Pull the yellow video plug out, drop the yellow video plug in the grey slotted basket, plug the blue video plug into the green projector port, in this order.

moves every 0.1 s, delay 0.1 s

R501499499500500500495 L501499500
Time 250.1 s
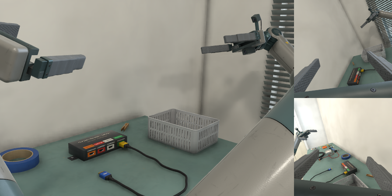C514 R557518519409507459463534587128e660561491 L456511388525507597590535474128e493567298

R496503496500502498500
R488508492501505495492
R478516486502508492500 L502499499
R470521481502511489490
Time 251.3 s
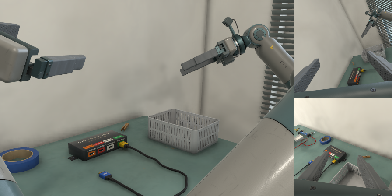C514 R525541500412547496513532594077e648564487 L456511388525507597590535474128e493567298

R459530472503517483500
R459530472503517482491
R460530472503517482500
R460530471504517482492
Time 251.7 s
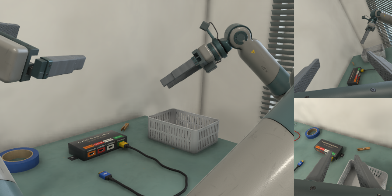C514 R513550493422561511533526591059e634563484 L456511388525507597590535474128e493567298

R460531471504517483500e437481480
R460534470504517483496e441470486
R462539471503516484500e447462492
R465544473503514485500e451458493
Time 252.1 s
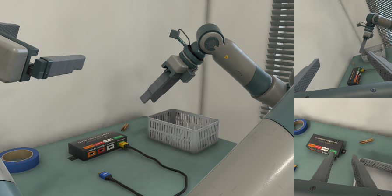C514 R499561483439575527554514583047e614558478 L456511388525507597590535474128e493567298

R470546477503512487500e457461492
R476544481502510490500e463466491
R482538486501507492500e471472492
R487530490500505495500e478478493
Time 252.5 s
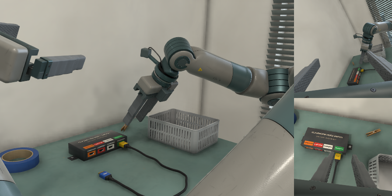C514 R489576476455581537566503575047e599545475 L456511388525507597590535474128e493567298

R493520493500503497500e485484495 L502498500
R497510496e491490497
hold
hold
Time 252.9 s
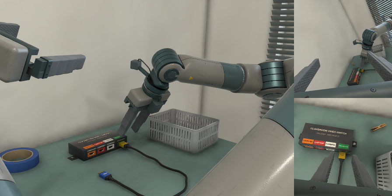C514 R486583474459583539569500573047e594539474 L456511388525507597590535474128e493567298

hold
R501499500
hold
hold
R502498500
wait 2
R501499500
R500507501
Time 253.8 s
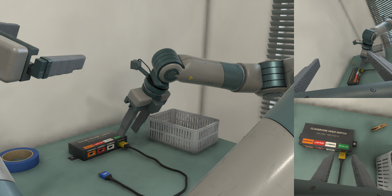C514 R486583474459583538569500573047e594539474 L456511388525507597590535474128e493567298

R497516503
R496523505500500499500
R495525506e495503494
R496522505e495498497
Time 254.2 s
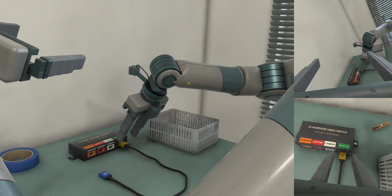C514 R485588475460583538569500573047e594540473 L456511388525507597590535474128e493567298

R497517504e496496499
hold
hold
R501500500
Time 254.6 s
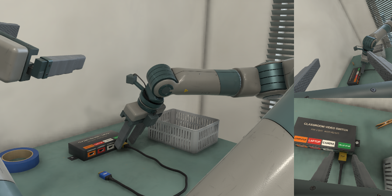C514 R483594476460583538569499573047e593539473 L456511388525507597590535474128e493567298

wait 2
R501499500500500500460
R501499500500500500460
R501499499500500500460
R502499500500501500480
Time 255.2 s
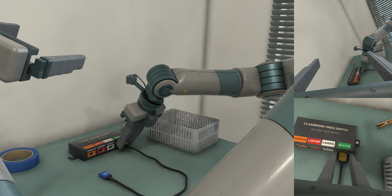C514 R483594476460583538569500573020e593539473 L456511388525507597590535474128e493567298

hold
hold
R503499498
R506499496
R509499493
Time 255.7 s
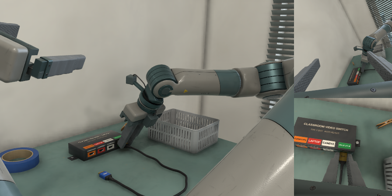C514 R483594476460583539569500572020e593540473 L456511388525507597590535474128e493567298

R513499490500500500500
R515497487
R516496486
R512492490
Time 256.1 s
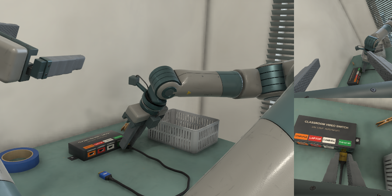C514 R486594474459583539569500572020e594541474 L456511388525507597590535474128e493567298

R509489492
R506487494
hold
R503494498
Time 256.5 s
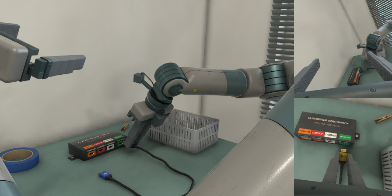C514 R489591471460583539569500572020e596541475 L456511388525507597590535474128e493567298

hold
R502498500
hold
R502497500
R504488502
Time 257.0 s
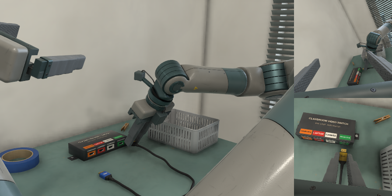C514 R489590471460583539569500572020e596540475 L456511388525507597590535474128e493567298

R506477506
R510464510
R515456515499501499500
R523455523498502498500
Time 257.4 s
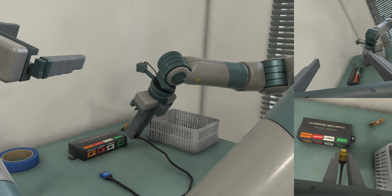C514 R491581473460583539569500572020e597536479 L456511388525507597590535474128e493567298

R531459531497504497500
R539471539496506496500
R544483543495507496500
R546493545495508495500
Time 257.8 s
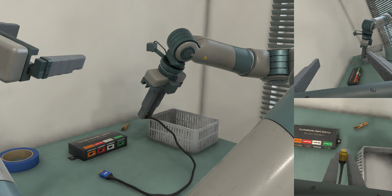C514 R502570484465586537573500568020e605530487 L456511388525507597590535474128e493567298

R546498545495509495500
R541501541495508496500
R536501536495507496500
R529501528496506497500
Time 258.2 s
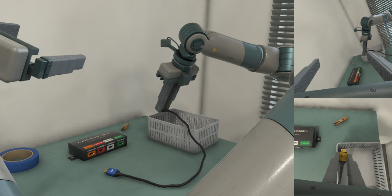C514 R516571498472589535579500562020e615529494 L456511388525507597590535474128e493567298

R522500521498505497500
R514500513499503498500
hold
hold
